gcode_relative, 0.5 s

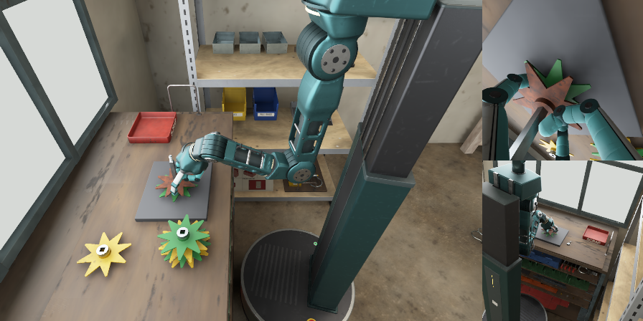R 446 70 849, 35 9 -93, -67 72 -18, 66, tips 0 -57 154, -18 -10 109, -40 23 154. Base. Camera 118 628 1518, 17 -72 -67, -97 -23 0

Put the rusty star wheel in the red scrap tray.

G91 G1 X0.6 Y0.8 Z16.7 A0.0 B0.0 C0.0 S51.4
